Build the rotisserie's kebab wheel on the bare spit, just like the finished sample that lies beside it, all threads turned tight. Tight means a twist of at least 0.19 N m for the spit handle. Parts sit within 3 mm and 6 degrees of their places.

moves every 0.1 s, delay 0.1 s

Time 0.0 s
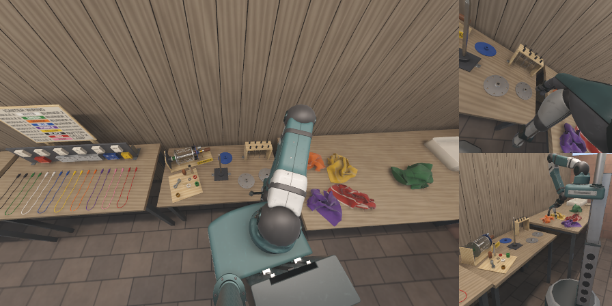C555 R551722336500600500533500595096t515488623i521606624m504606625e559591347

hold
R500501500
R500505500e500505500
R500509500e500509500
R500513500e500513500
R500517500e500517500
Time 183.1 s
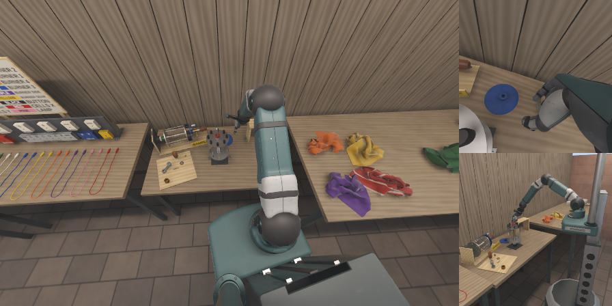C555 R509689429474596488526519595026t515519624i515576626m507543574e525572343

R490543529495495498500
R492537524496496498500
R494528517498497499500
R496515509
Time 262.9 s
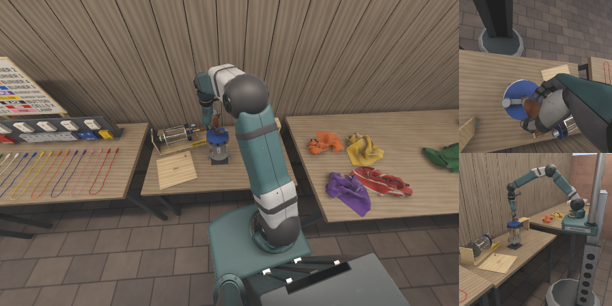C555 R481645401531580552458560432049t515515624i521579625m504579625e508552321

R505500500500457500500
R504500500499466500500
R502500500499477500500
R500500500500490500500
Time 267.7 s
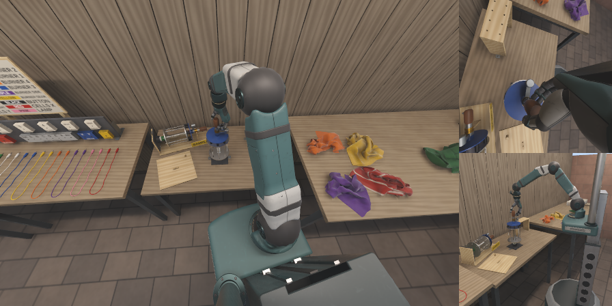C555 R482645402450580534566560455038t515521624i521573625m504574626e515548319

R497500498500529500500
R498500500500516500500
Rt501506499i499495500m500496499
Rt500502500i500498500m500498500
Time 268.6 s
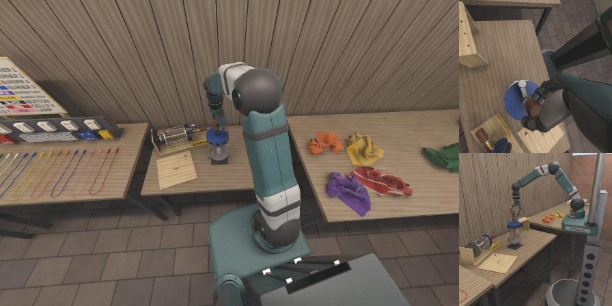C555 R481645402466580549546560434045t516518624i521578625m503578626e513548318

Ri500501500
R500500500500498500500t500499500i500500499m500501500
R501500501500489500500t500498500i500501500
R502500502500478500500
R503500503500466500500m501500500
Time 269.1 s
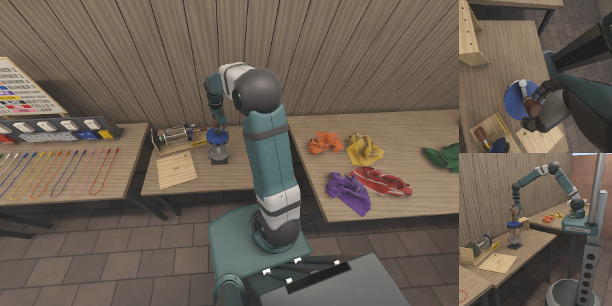C555 R481645402462580546551560438047t516517624i521578625m503579626e513548318

R503500504500457500500t499499500
R502500505500453500500
R500500505500453500500
R499500505500452500500
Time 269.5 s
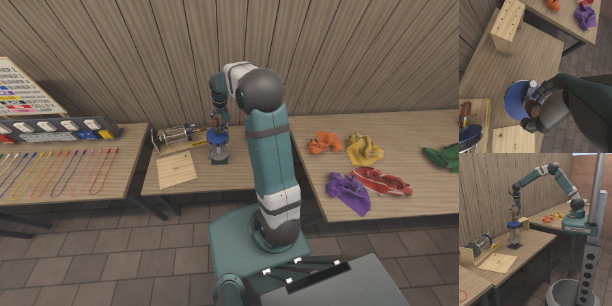C555 R481645402442580516577560478049t515515624i521579625m504579626e515549320

R499500505500451500500
R498500504500451501500
R497500504501451501500
R497499504501450501500
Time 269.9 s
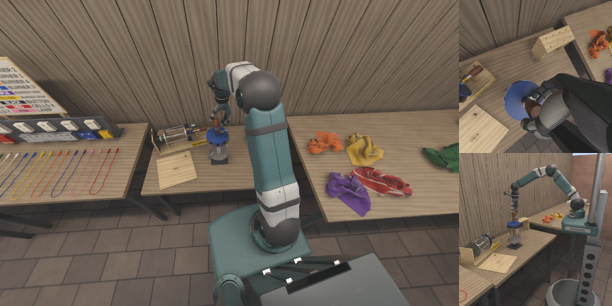C555 R481645402446580472572560535049t515515624i521579625m504579626e515553325

R496500503500449500500
R495500502500448500500
R495500501500447500500
R494500499500447500500
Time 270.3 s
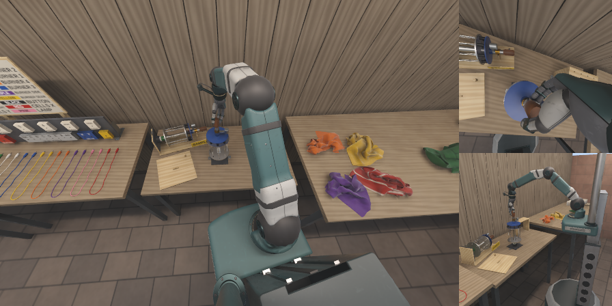C555 R480645403481580443526560575049t515515624i521579625m504579626e513558329

R494500498500447500500
R495500497500447500500
R496499497500446500500
R497500496500446500500
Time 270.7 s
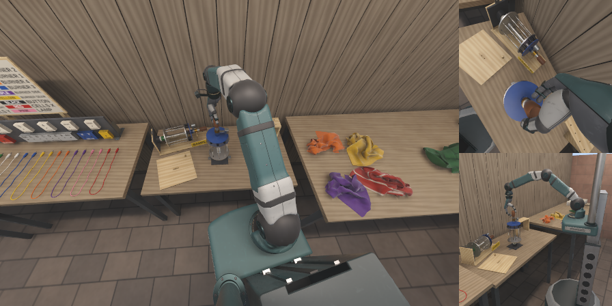C555 R480645402528580447463560570049t515515624i521579625m504579626e509561331

R498500495500447500500
R498500494500447500500
R499500494500447500500
R501499495500447500500
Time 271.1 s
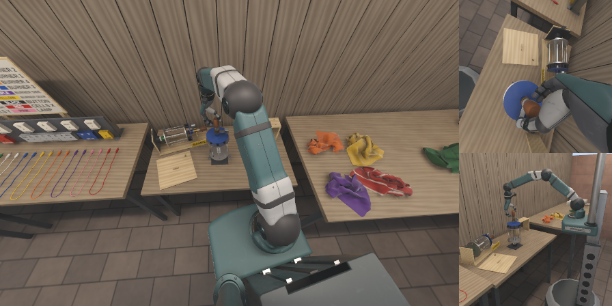C555 R480645402558580484423560521049t515515624i521579625m504579626e507560329

R502499495500447500500
R503499495500448500500
R504500496499449500500
R504500497499450500500
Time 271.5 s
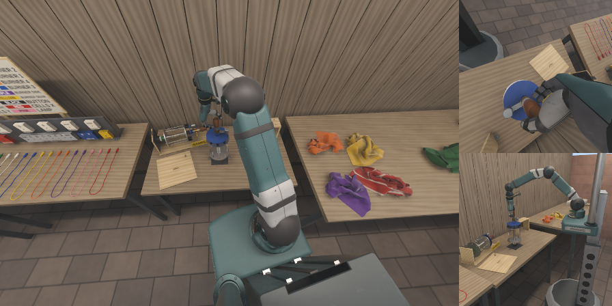C555 R480645401551580532432560459049t515515624i521579625m504579626e507555324

R504500498500450500500
R505500498500451500500
R505500499500453500500
R504500500500461500500
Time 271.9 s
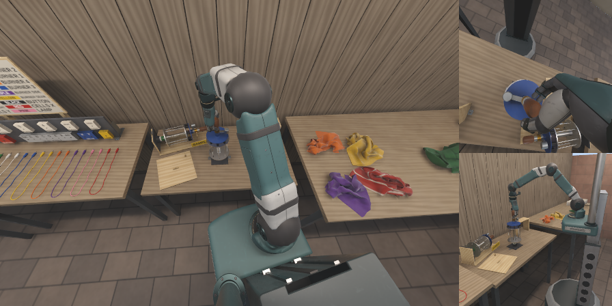C555 R481645401516580558479560423049t515515624i521579625m504579626e509550320

R503500500499471500500
R502500500500484500500
hold
R500499500500500500500
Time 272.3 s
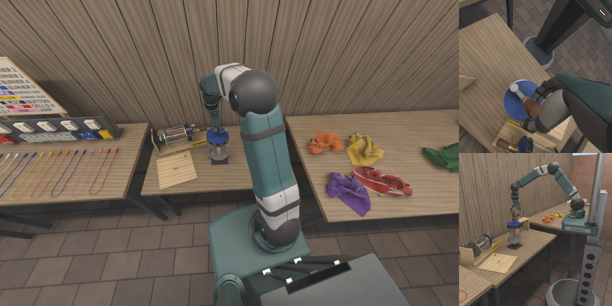C555 R481645401489580559515560422049t515515624i521579625m504579626e511548318

hold
Rt500505500i500495500m500494499
hold
Ri500495500m500495499
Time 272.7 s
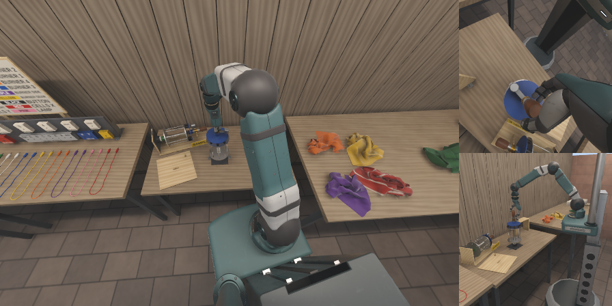C555 R481645401489580559515560422047t515516624i521578625m504578626e511548318

Rt500504500i500501500m500495500
R500500501t500501500i500499500m499500500
Rt500504500i500497500m500499500
Rt501508499i500494499m500497499
Rt501509499i500493499
R500500500500502500500t500509499i500492499m500495499
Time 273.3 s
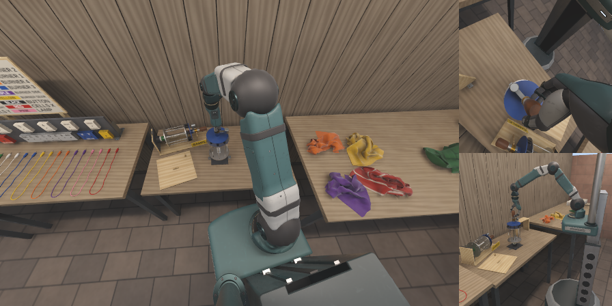C555 R481645401489580559515560421039t515521624i521575625m504574625e511548318

R499500500500511500500
R497500500500523500500
R496500500500535500500i499494499
R495500501501544500500t502509498
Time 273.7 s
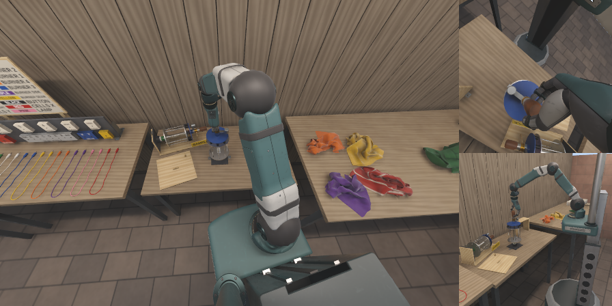C555 R481645401504580560495560420038t514521624i522573625m504574625e510549319

R495501502501548500500
R495500503501549500500
R495500503500550500500
R496500504501551500500
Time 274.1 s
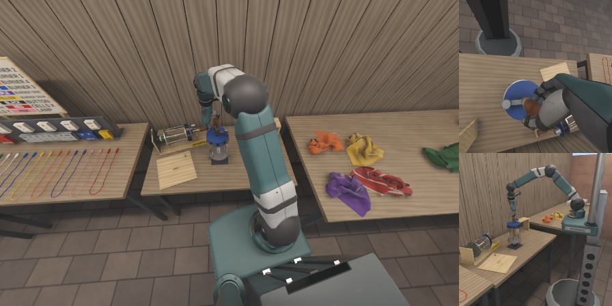C555 R480645401539580546449560439038t515521624i522573625m504573625e507553323

R497500505501552500500
R498500505501552500500
R499500506501553500500
R500500506500553500500
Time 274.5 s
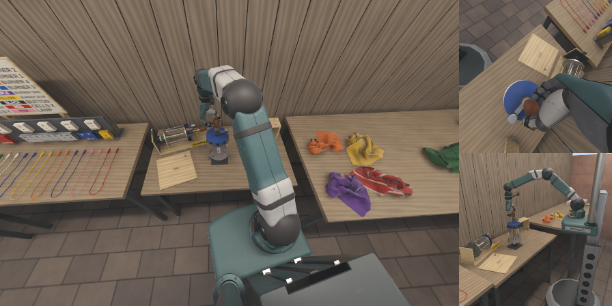C555 R480645402560580499420560501038t515520624i522573625m504573625e506558328

R500500505500553500500
R501500505501554500500
R503500504500554500500
R503500504500554500500
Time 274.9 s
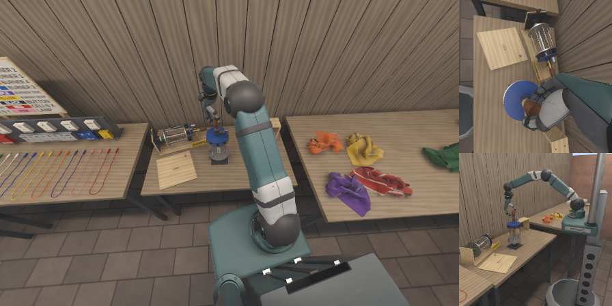C555 R480645402540580455447560559038t514520624i521572625m503572625e508561331

R504500503500554500500
R504499502500553500500
R504499501500553500500
R504500500500553500500
